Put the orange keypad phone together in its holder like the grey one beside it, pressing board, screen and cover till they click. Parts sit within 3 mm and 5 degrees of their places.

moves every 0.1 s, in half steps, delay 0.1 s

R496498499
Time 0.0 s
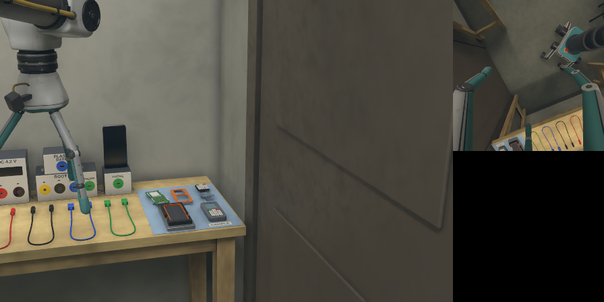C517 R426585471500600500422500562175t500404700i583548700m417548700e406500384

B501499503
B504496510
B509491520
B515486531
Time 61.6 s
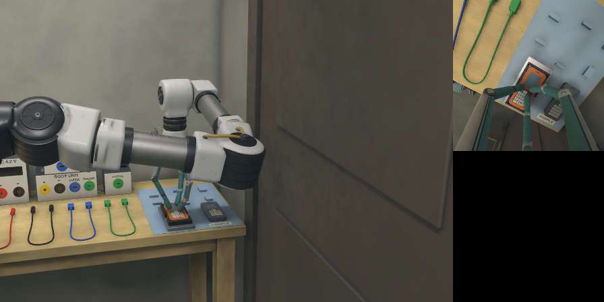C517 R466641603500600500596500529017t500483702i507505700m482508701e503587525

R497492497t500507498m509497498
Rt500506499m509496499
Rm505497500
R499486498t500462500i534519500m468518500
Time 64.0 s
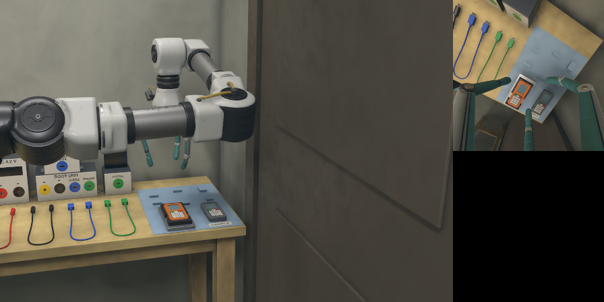C517 R460618620500600500596500529089t500449699i544525700m456526699e500567543

hold
hold
hold
hold
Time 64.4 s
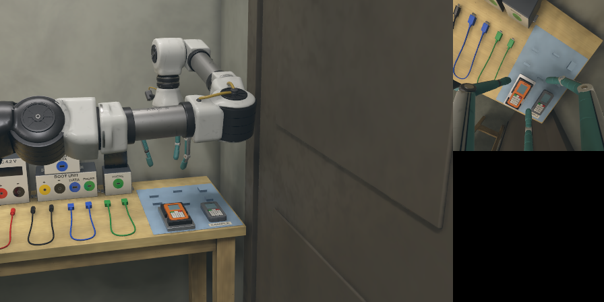C517 R460618620500600500596500529089t500449699i544525700m456526699e500567543

done
